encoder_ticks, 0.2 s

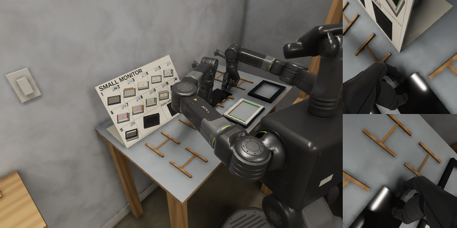R joints 89 20 -70 55 71 -101 102, 627 -148 33, -19 52 -83, 29 -78 -56, 26, tips 15 27 125, 24 68 126, 7 69 126, -10 40 66, -22 39 60. L joints 101 8 -94 63 -86 91 -20, 582 -7 31, 14 -54 -83, 21 -80 56, 26, tips 15 -27 124, 24 -68 126, 6 -68 126, -10 -40 66, -21 -39 59. Torso joints 221. Base. Camera -223 548 706, 73 -30 -62, -43 -90 -7
3065,2274,1256,2674,2854,896,3204,26,15,27,125,24,68,126,7,69,126,-10,40,66,-22,39,60,3192,2136,975,2765,1072,3085,1819,26,15,-27,124,24,-68,126,6,-68,126,-10,-40,66,-21,-39,59,221,0,0,2048

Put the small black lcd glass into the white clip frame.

3072,2271,1258,2670,2857,890,3203,23,15,27,125,23,65,125,6,65,125,-10,40,66,-21,39,60,3198,2133,979,2760,1076,3090,1817,24,15,-27,124,24,-66,125,7,-67,125,-10,-40,66,-22,-40,59,221,0,0,2048
